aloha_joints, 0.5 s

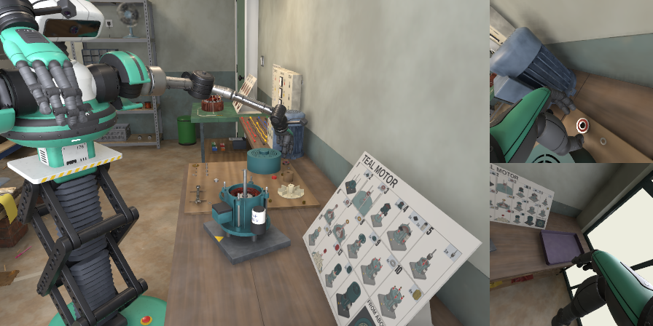R joints 109 60 -70 113 -99 95 -129, 462 -212 424, 0 0 -100, 100 0 0, 96, tips 15 -12 123, 21 106 124, 4 106 125, -13 107 122, -28 104 102. L joints 62 80 -79 58 58 -68 95, 357 763 65, 0 0 -100, 25 -97 1, 46, tips 15 -17 124, 23 -77 125, 6 -78 125, -10 -40 66, -21 -40 59. Torso joints 306. Base. Camera 1041 -469 539, -56 75 -35, 80 60 0
[1.083, 1.402, -1.385, 1.006, 1.005, -1.186, 1.657, 0.48, 0.015, -0.017, 0.124, 0.023, -0.077, 0.125, 0.006, -0.078, 0.125, -0.010, -0.040, 0.066, -0.021, -0.040, 0.059, 1.899, 1.056, -1.213, 1.981, -1.732, 1.664, -2.256, 1.00, 0.015, -0.012, 0.123, 0.021, 0.106, 0.124, 0.004, 0.106, 0.125, -0.013, 0.107, 0.122, -0.028, 0.104, 0.102, 0.306, 0.000, 0.000, 0.000]

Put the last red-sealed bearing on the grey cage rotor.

[1.061, 1.386, -1.392, 0.990, 1.003, -1.160, 1.673, 0.48, 0.015, -0.016, 0.124, 0.023, -0.077, 0.125, 0.006, -0.077, 0.125, -0.010, -0.040, 0.065, -0.021, -0.039, 0.059, 1.899, 1.055, -1.214, 1.980, -1.732, 1.664, -2.256, 1.00, 0.015, -0.012, 0.123, 0.021, 0.106, 0.124, 0.004, 0.106, 0.125, -0.013, 0.107, 0.122, -0.028, 0.104, 0.102, 0.306, 0.000, 0.000, 0.000]
